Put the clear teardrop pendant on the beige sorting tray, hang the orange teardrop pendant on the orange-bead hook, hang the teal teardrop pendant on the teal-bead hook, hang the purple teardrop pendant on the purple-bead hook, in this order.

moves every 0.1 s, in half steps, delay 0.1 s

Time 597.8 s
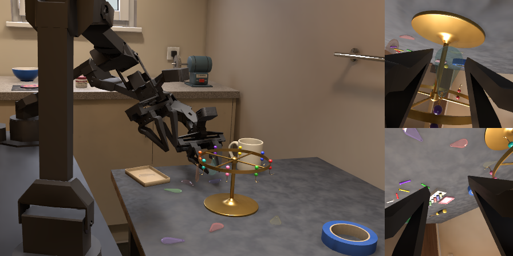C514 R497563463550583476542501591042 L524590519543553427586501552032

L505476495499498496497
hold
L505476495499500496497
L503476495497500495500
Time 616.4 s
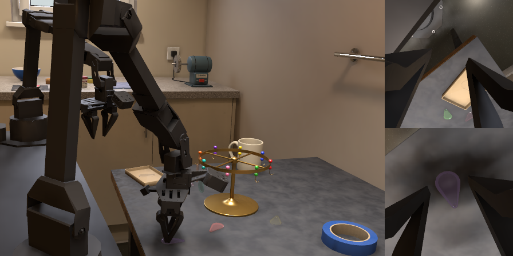C514 R496607446497600497500503600042 L437579539490600498560507580038

R501512498
hold
hold
hold
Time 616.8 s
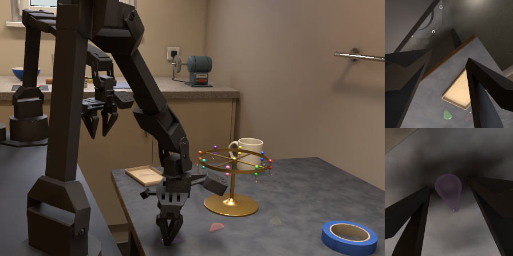C514 R496608445497600497500503600042 L437579539490600498560507580038

hold
R500502500500500500481
hold
hold
hold
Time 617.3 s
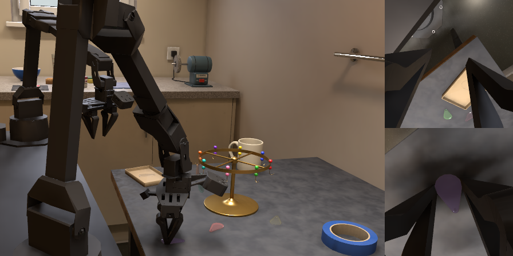C514 R496609445497600496500504600027 L437579539490600498560507580038

hold
R500500500500500500495
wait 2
R503472511505502497509
R506442524509506496500
R508410550510520494500
R507386583512532493500
